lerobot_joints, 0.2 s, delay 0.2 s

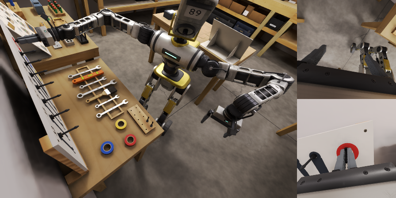R joints 107 87 -108 92 -3 -20 -86, 576 -567 339, 97 -26 0, -26 -97 0, 7. L joints 34 106 -24 126 107 -91 28, 285 392 212, 0 0 -100, 0 -100 0, 110. Torso joints 334. Base. Camera 752 216 760, -56 -25 -79, -57 81 16
{"right_j1.pos": 106.5, "right_j2.pos": 86.5, "right_j3.pos": -107.6, "right_j4.pos": 91.6, "right_j5.pos": -2.6, "right_j6.pos": -20.0, "right_j7.pos": -86.2, "right_grip.pos": 6, "left_j1.pos": 33.9, "left_j2.pos": 106.5, "left_j3.pos": -24.3, "left_j4.pos": 126.0, "left_j5.pos": 107.3, "left_j6.pos": -90.5, "left_j7.pos": 28.0, "left_grip.pos": 100, "t1.pos": 334.3, "forward.pos": 0.0, "left.pos": 0.0, "turn_left.pos": 0.0}

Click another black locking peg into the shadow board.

{"right_j1.pos": 105.2, "right_j2.pos": 83.6, "right_j3.pos": -107.2, "right_j4.pos": 87.7, "right_j5.pos": -4.5, "right_j6.pos": -19.0, "right_j7.pos": -83.4, "right_grip.pos": 0, "left_j1.pos": 33.3, "left_j2.pos": 105.6, "left_j3.pos": -23.4, "left_j4.pos": 125.7, "left_j5.pos": 106.9, "left_j6.pos": -91.2, "left_j7.pos": 28.4, "left_grip.pos": 100, "t1.pos": 334.4, "forward.pos": -0.2, "left.pos": 0.1, "turn_left.pos": 0.0}
